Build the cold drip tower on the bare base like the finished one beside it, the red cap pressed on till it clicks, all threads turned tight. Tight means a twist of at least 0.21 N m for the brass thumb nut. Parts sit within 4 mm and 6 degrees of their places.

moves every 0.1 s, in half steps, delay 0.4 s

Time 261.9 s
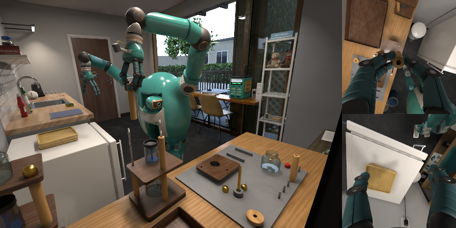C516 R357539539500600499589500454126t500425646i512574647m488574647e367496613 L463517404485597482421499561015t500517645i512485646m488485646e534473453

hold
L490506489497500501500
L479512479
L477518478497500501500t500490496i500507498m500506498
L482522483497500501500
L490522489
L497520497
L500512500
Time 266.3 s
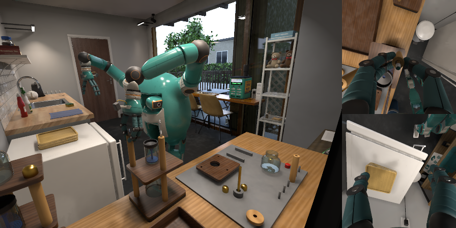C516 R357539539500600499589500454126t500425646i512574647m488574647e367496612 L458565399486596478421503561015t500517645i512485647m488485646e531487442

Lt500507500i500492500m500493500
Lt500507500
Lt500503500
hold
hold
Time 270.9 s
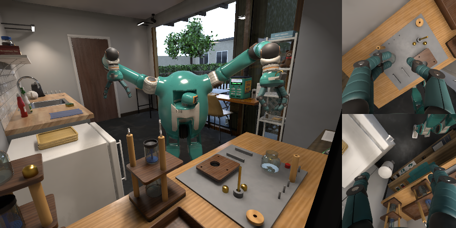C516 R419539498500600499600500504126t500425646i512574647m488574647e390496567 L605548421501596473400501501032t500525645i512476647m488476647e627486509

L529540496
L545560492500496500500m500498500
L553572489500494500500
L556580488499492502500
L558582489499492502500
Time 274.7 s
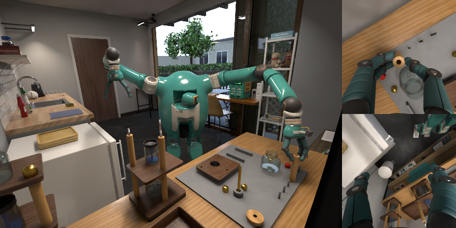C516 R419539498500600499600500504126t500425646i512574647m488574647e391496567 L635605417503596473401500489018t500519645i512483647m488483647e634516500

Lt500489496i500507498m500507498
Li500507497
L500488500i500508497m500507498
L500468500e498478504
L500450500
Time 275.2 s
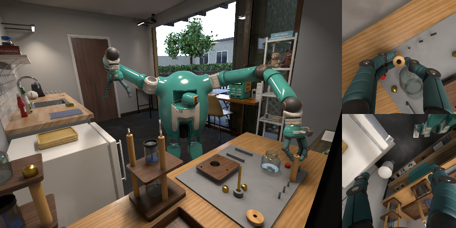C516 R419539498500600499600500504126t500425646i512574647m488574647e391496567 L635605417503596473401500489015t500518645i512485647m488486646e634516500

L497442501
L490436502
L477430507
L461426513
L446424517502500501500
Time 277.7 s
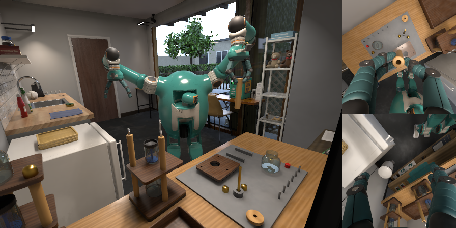C516 R419539498500600499600500504126t500425646i512574647m488574647e391496567 L573518435502597477401499489013t500517645i512486647m488487646e612471511

hold
B500498498
B501494492
B501488483
L496500500 B501481474
B501475466
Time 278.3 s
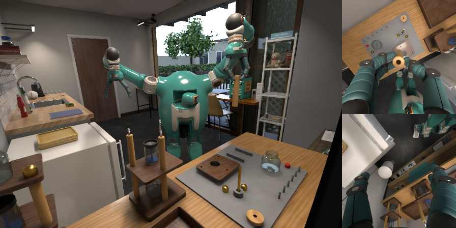C516 R419539498500600499600500504126t500425646i512574647m488574647e391496567 L571517435502597477401499489013t500517645i512486647m488487646e610470511

B502471461
B502468458
B502466454
B501467455
B501468456
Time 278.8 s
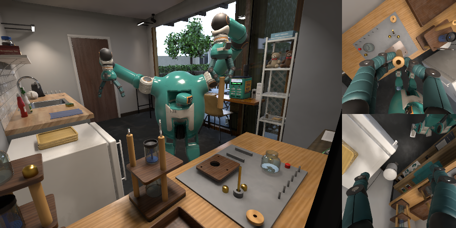C516 R404539507500600499600500495126t500425646i512574647m488574647e383496576 L550517431500597477400499498013t500517645i512486647m488487646e598470504

B501471460
B502474464
B502479471
B501484478
B500491488
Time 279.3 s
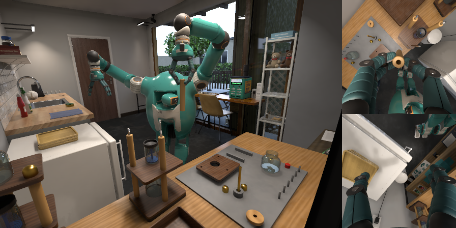C516 R377539527500600499598500478126t500425646i512574647m488574647e369496599 L508517427496597477401500515013t500517645i512486647m488487646e568470491

hold
hold
hold
hold
hold
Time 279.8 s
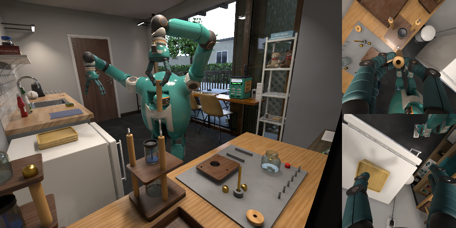C516 R365539539500600499595500470126t500425646i512574647m488574647e362496613 L487517428494597478403500523013t500517645i512486647m488487646e550470486

hold
hold
hold
hold
hold
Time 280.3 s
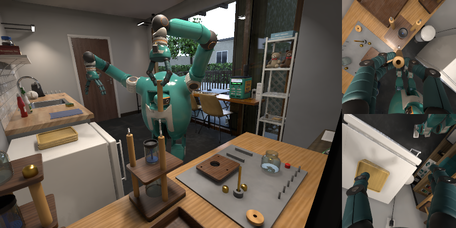C516 R366539539500600499595500470126t500425646i512574647m488574647e362496613 L488517428494597478403499523013t500517645i512486647m488487646e550470486

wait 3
L494506489501500498500
L490514478500500496500
L489520477500500496500
L492522483500500496500
L495522491
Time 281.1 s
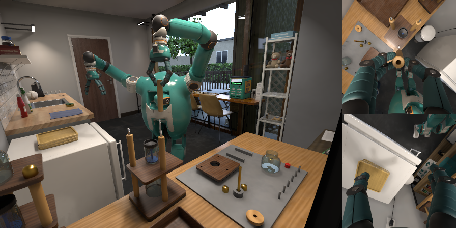C516 R366539539500600499595500470126t500425646i512574647m488574647e362496613 L488517428494597478403499523013t500517645i512486647m488487646e550470486

L499520497
L501512498
hold
L500500500
hold
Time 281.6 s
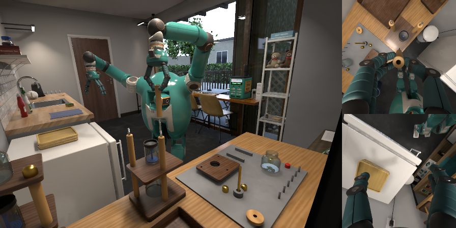C516 R366539539500600499595500470126t500425646i512574647m488574647e362496613 L486522423498598478403503523013t500517645i512486647m488487646e545472483

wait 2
L499500502
L499506502
L500510500
L500512500t500490496m500505498
L501512498
L499512493504500500500
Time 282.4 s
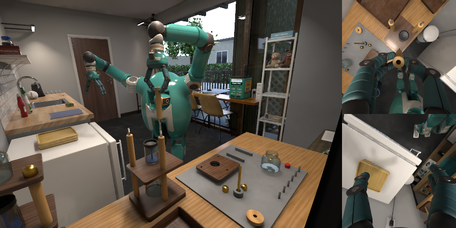C516 R366539539500600499595500470126t500425646i512574647m488574647e362496613 L486523423497597478403503523013t500517645i512486647m488487646e545473483

L496512489507500499500
L497514492
L500516496
hold
L500504500
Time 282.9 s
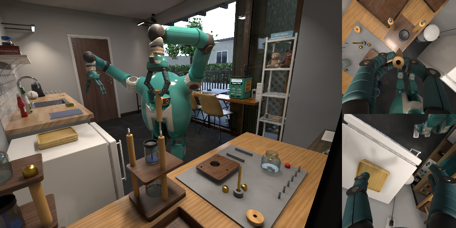C516 R366539539500600499595500470126t500425646i512574647m488574647e362496613 L486527422498598480403502523013t500517645i512486647m488487647e545474482

hold
hold
L502520505497500501500
L502544510495500502500
L503564508e516504499
L502574505497500501500
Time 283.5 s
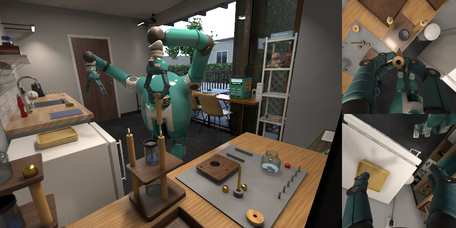C516 R366539539500600499595500470126t500425646i512574647m488574647e362496613 L486529422498598481403503523013t500517645i512486647m488487646e544476480

L501578503
L500574500
L500574500
L500564500
L500546500
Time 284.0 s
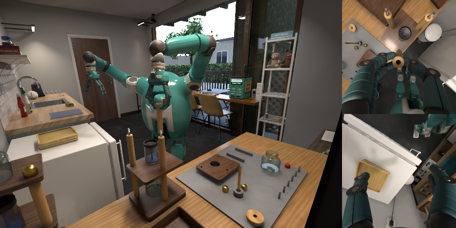C516 R366539539500600499595500470126t500425646i512574647m488574647e363496613 L486543423497598478403503523013t500517645i512486647m488487646e548477479

L500530500
L500524500
L500522500
L500512500
hold
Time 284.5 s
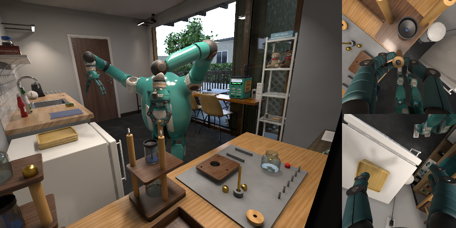C516 R366539539500600499595500470126t500425646i512574647m488574647e363496613 L486561423497597478403502523013t500517645i512486647m488487646e548483475

hold
Lt500493498i500506498m500504499
Lt500498499i500502499m500501499
Lt500501500i500499500m500499500
Lt500502500i500498500m500498500
Lt500503500i500497500m500497500
Lt500504500i500496500m500495500
Lt500507500i500492500m500491500
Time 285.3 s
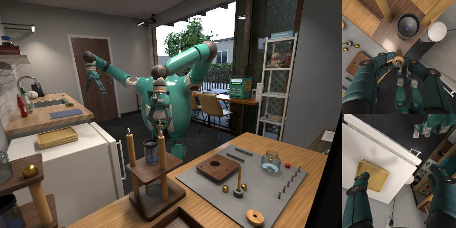C516 R366539539500600499595500470126t500425646i512574647m488574647e363496613 L486565423497597478403502523014t500517645i512485647m488486646e548484474

L500500500t500504500i500494500m500493500
Lt500503500
hold
L500496500
L500482500
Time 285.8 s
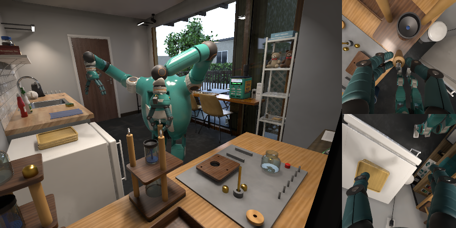C516 R366539539500600499595500470126t500425646i512574647m488574647e363496613 L486565423497597478403502523027t500524645i512479647m488479646e548484474

L500462500e499482513
L500440500
L500424500
L500426500
L500430500
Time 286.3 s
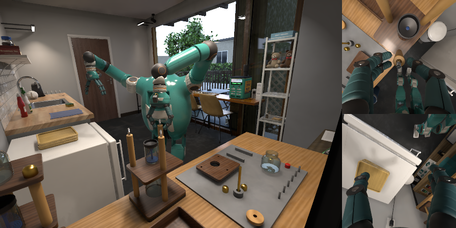C516 R366539539500600499595500470126t500425646i512574647m488574647e363496613 L486562423497598478403502523031t500525645i512476647m488476646e548484475

L500448500
L500464500
L500484500
hold
hold
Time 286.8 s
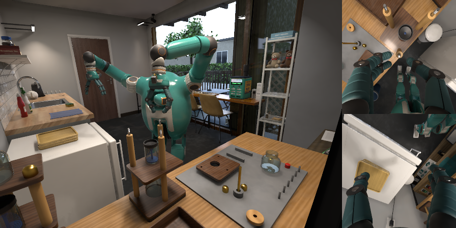C516 R366539539500600499595500470126t500425646i512574647m488574647e362496613 L486543423497597478403502523031t500525645i512476647m488476646e548478479

L500500500 B500501501
B499504507
B496510520
B494518534
B492525545
B490529552
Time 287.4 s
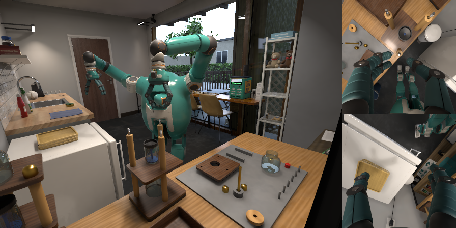C516 R366539539500600499595500470126t500425646i512574647m488574647e362496613 L486540423497597478403502523031t500525645i512476647m488476646e548477480

B489530557
B489530558
B489529555
B490526548
B493520538
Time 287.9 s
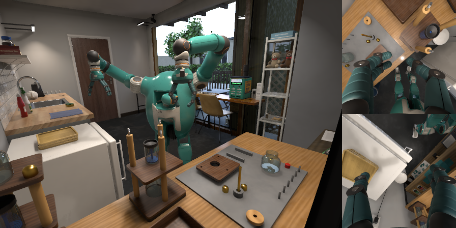C516 R382539523500600499599500483126t500425646i512574647m488574647e368496596 L517540425500597478400502510031t500525645i512476647m488476646e571477490

B496513525
L492500498501500498500 B498506512
hold
hold
hold
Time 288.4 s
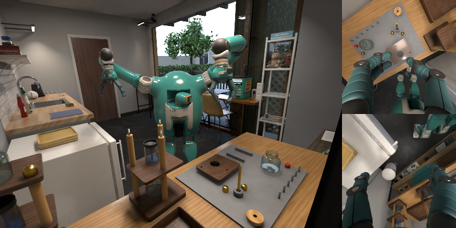C516 R409539506500600499600500503126t500425646i512574647m488574647e381496574 L561540436504597478401502490031t500525645i512476647m488476646e600477509

hold
hold
hold
hold
L502520501502502501500t500507500i500493500m500493500
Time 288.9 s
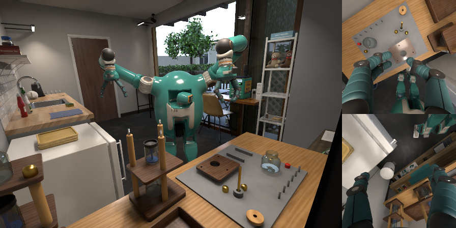C516 R411539504500600499600500505126t500425646i512574647m488574647e382496572 L563540437505598478401503488031t500525645i512476647m488476646e602477511

L507546503506504501500t500515500i500484500m500484500
L511570505509506500500t500523500i500477500m500477500
L511582505509508500500t500526500i500473500m500473500
L512594508511508501500t500526500i500474500m500475500
L515596507510508502500t500517500i500482499m500482500e508536477
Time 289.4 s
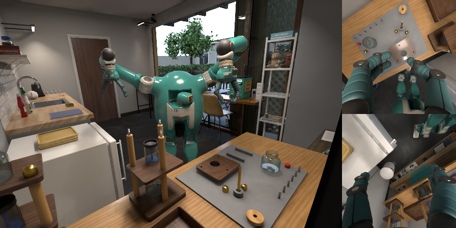C516 R411539504500600499600500505126t500425646i512574647m488574647e382496572 L564543437505598480401502489038t500528645i512473647m488473646e603477511

L515596507512508503500t500510500i500490499
L512594508513508501500
L512596508511508501500
L513596506511508501500
L515596507511508501500
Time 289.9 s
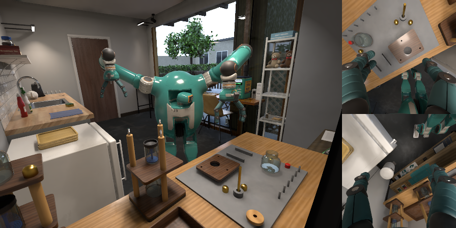C516 R411539504500600499600500505126t500425646i512574647m488574647e382496572 L568567439503599489400502497106t500562646i512439647m488439647e606486506

L512594508511510501500e493550477
L512590508510508502500
L510578507508506502500
L508560506506506501500
L504538502504504500500
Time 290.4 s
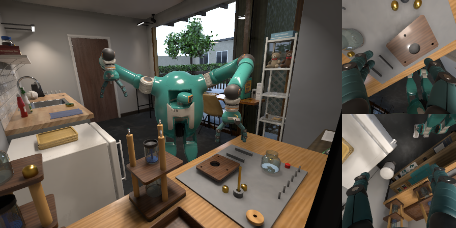C516 R411539504500600499600500505126t500425646i512574647m488574647e382496572 L571594442501600500400501505111t500565646i512437647m488437647e607501499

L502518501
hold
hold
hold
hold
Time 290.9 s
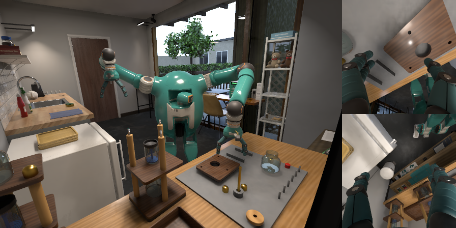C516 R411539504500600499600500505126t500425646i512574647m488574647e382496572 L573611443501600507401500510111t500565646i512437647m488437647e605512494

L496524500
L493548501
L495564502
L498564499
L499556502
L500538500e490520493
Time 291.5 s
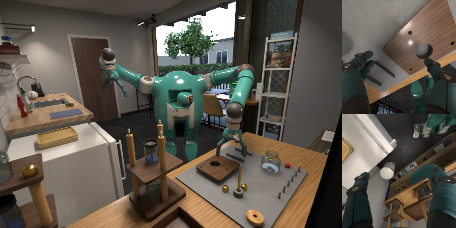C516 R411539504500600499600500505126t500425646i512574647m488574647e382496572 L573614444501600507401500510111t500565646i512437647m488437647e605514493

L500520500
L500506500
hold
hold
hold
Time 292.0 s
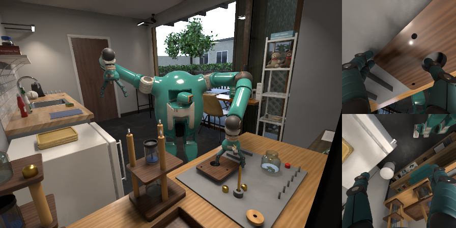C516 R411539504500600499600500505126t500425646i512574647m488574647e382496572 L572629444501600507401500510111t500565646i512437647m488437647e602524491

hold
Lt500494500i500505500m500504500
hold
Li500505500
Lt500498500i500505500m500504500
Lt500498500i500505500
Li500505500m500504500
Lt500497500i500501500m500504500
Lt500501500i500501500m500499500
Lt500491501i500508501m500506501
Lt500481501i500516501m500514501
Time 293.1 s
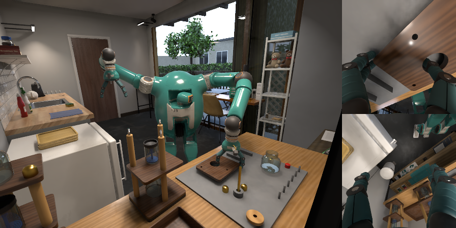C516 R411539504500600499600500505126t500425646i512574647m488574647e382496572 L572629444501600507401500510098t500559646i512444646m488443647e602524490

Lt500473499i500521500m500520500
hold
L500488500t500473498i500522499m500521499
L500466500t500474499
L500442500500498500500m500521500
L497424501499496502500
L497412501499492502500
L497402503502488501500
L496396505502486501500e508436521
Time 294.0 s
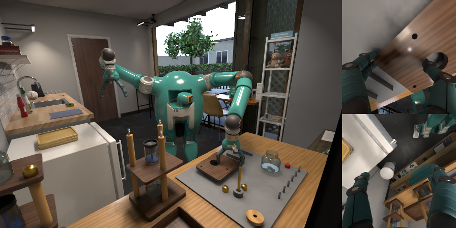C516 R411539504500600499600500505126t500425646i512574647m488574647e382496572 L572625444501600507401500510092t500556646i512447647m488446647e602522491

L496394505502486501500e506436525
L497398505500486500500
L496396505500486500500
L496398505502486501500
L497396503502486501500
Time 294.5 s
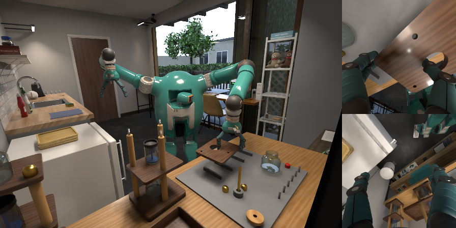C516 R411539504500600499600500505126t500425646i512574647m488574647e382496572 L572601444500600507400500501092t500556646i512447647m488446647e606506496

L497396503500486500500e495454524
L496396505499486502500e491452524
L496402505500486500500
L497408503500488500500
L497422503500490500500
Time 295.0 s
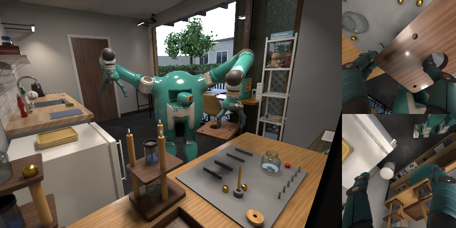C516 R411539504500600499600500505126t500425646i512574647m488574647e382496572 L571572446499600507401500488092t500556646i512447647m488446647e608492503

L498444504502492501500
L499468502
hold
hold
L500500500
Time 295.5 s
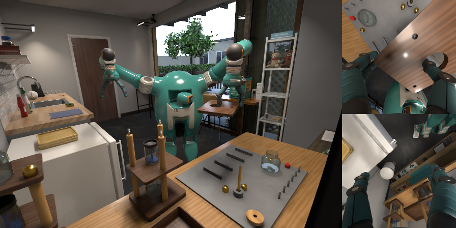C516 R411539504500600499600500505126t500425646i512574647m488574647e382496572 L569546446499600506403500476092t500556646i512447647m488446647e605482509

hold
B502498497
L500498500497500501500 B507493488
B514485476
L494500495 B521478465
B526473456
